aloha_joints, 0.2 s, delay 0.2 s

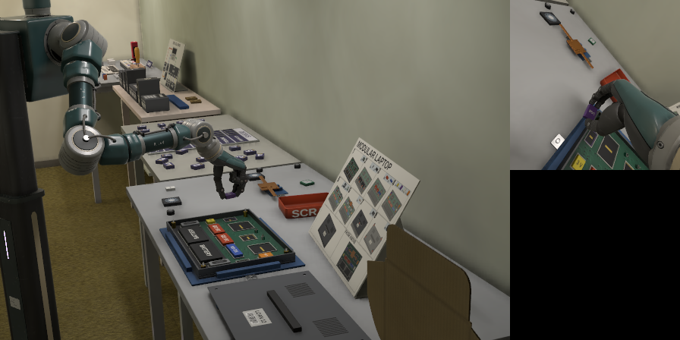R joints -42 28 39 116 43 -54 2, 280 -465 78, 0 1 -100, 95 -32 0, 27, tips 15 23 125, 24 66 125, 7 65 126, -10 41 58, -22 42 52. Torso joints 813. Base. Camera -1223 -1693 704, 77 58 -28, 59 -80 -4
[-0.731, 0.486, 0.680, 2.022, 0.747, -0.942, 0.029, 0.28, 0.015, 0.023, 0.125, 0.024, 0.066, 0.125, 0.007, 0.065, 0.126, -0.010, 0.041, 0.058, -0.022, 0.042, 0.052, 0.813, 0.000, 0.000, 0.000]

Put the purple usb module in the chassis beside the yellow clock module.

[-0.739, 0.374, 0.749, 1.943, 0.652, -0.898, 0.109, 0.13, 0.015, 0.033, 0.123, 0.023, 0.063, 0.125, 0.006, 0.060, 0.124, -0.010, 0.041, 0.058, -0.021, 0.041, 0.053, 0.813, 0.000, 0.000, 0.000]
